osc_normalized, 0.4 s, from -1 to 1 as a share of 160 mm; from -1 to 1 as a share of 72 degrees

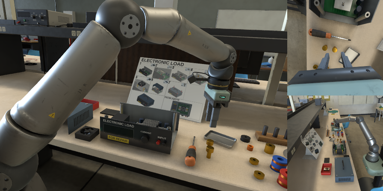R 458 -417 117, 0 0 -100, 96 26 0, 38. Base. Camera -194 -362 388, 91 28 -30, 31 -95 6

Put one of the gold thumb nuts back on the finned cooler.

[-0.001, -0.054, -0.173, 0.001, 0.000, 0.014, 0.30, 0.000, 0.000, 0.000]
